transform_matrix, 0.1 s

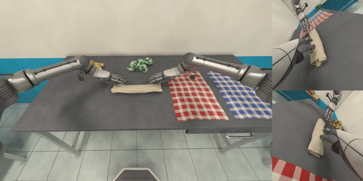R 665 -196 843, 2 10 -99, 8 99 10, 39, tips 31 105 101, 29 155 105, 5 165 110, -19 156 105. L 655 187 841, 1 -10 -99, -9 99 -10, 39, tips 31 -105 101, 29 -155 104, 4 -166 110, -19 -156 105. Base. Head 0 48. Camera 134 0 1387, 67 0 -75, 0 -100 0
right matrix: -0.997 0.081 0.018 0.665 0.082 0.991 0.102 -0.196 -0.010 0.103 -0.995 0.843; gripper: 0.039; thumb: 0.031 0.105 0.101; index: 0.029 0.155 0.105; middle: 0.005 0.165 0.110; ring: -0.019 0.156 0.105
left matrix: -0.995 -0.094 0.013 0.655 -0.095 0.990 -0.101 0.187 -0.003 -0.102 -0.995 0.841; gripper: 0.039; thumb: 0.031 -0.105 0.101; index: 0.029 -0.155 0.104; middle: 0.004 -0.166 0.110; ring: -0.019 -0.156 0.105
base: 0.000 0.000 0.000
head: 0.001 0.838

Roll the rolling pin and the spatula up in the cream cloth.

right matrix: -0.997 0.080 0.011 0.645 0.081 0.991 0.105 -0.196 -0.002 0.106 -0.994 0.833; thumb: 0.030 0.105 0.101; middle: 0.004 0.166 0.110; ring: -0.019 0.156 0.106
left matrix: -0.996 -0.093 0.006 0.635 -0.093 0.990 -0.105 0.188 0.003 -0.105 -0.994 0.830; gripper: 0.040; index: 0.029 -0.155 0.105; middle: 0.004 -0.166 0.109; ring: -0.019 -0.156 0.106
head: -0.001 0.837
